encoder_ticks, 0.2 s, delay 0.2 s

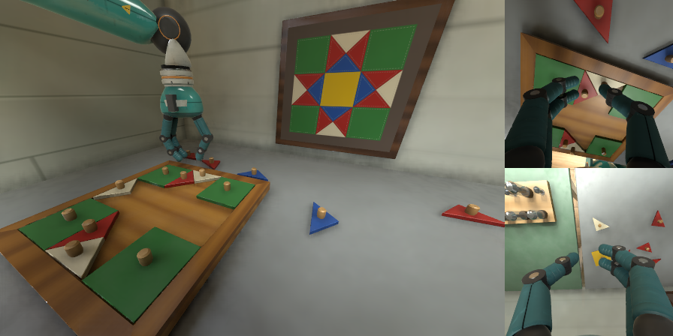R joints 99 115 -64 93 109 -104 -84, 375 -540 297, -1 0 -100, 0 100 0, 28, tips 0 -23 145, 12 22 147, -12 22 147. L joints 94 88 -83 109 -86 73 -30, 463 346 73, 0 0 -100, 31 -95 0, 29, tips 0 23 146, 12 -22 147, -12 -22 147. Torso joints 423. Base. Camera 184 41 209, 82 40 -41, 44 -90 0
3176,3362,1317,3110,3288,862,1092,28,0,-23,145,12,22,147,-12,22,147,3123,3054,1104,3293,1072,2879,1707,29,0,23,146,12,-22,147,-12,-22,147,423,0,0,2048

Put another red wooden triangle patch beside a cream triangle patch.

3176,3362,1317,3110,3288,862,1092,29,0,-24,145,12,23,147,-12,23,147,3142,2958,1105,3110,1092,2906,1932,29,0,23,146,12,-22,147,-12,-23,147,423,0,0,2048
